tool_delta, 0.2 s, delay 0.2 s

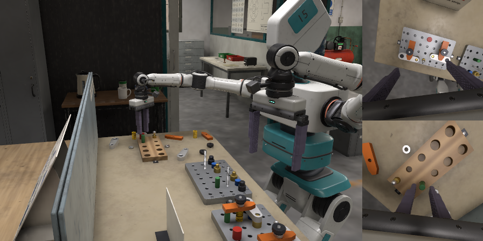R -192 539 1543, 0 100 -1, -60 0 -80, 36. L 241 350 792, 0 100 0, -59 0 81, 128. Base. Camera 1476, 0 30 95, 100 0 0

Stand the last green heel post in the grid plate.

R498500532500500500500 L500500500 B500500500
